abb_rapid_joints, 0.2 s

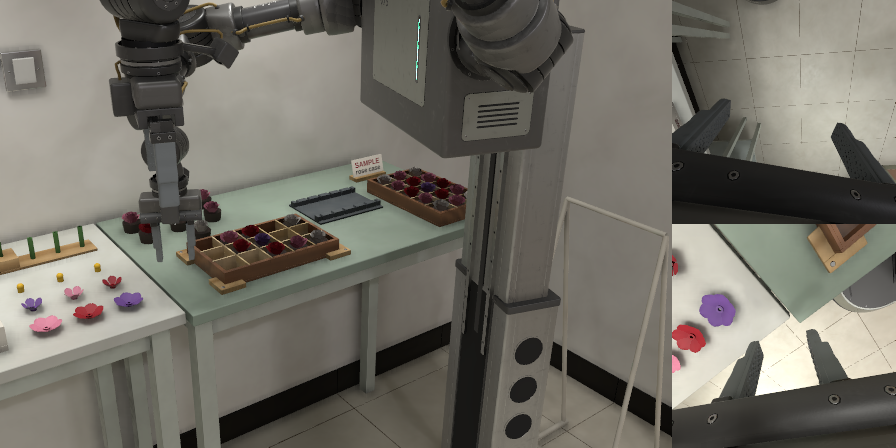R joints 79 25 -106 93 -67 -10 77, 507 -173 121, 0 5 -100, -99 17 1, 48. L joints 130 30 -129 93 -72 33 146, 559 308 450, -1 0 -100, 0 100 0, 110. Torso joints 934. Base. Camera 627 1111 738, -30 -86 -40, -95 32 1
T_ROB_R: MoveAbsJ [78.6,24.6,-105.8,92.7,-67.1,-10.3,76.6], vmax, fine, tool0;
T_ROB_R: g_MoveTo 48.2;
T_ROB_L: MoveAbsJ [129.6,30.4,-128.6,93.1,-72.1,32.5,146.3], vmax, fine, tool0;
T_ROB_L: g_MoveTo 110.0;
Set_torso [934.4];
Set_base [0.0,0.0,0.0];

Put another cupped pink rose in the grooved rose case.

T_ROB_R: MoveAbsJ [78.6,25.4,-105.8,93.8,-66.9,-10.8,76.8], vmax, fine, tool0;
T_ROB_L: MoveAbsJ [129.9,30.3,-128.2,93.9,-72.2,32.3,147.2], vmax, fine, tool0;
Set_base [3.3,0.0,0.2];
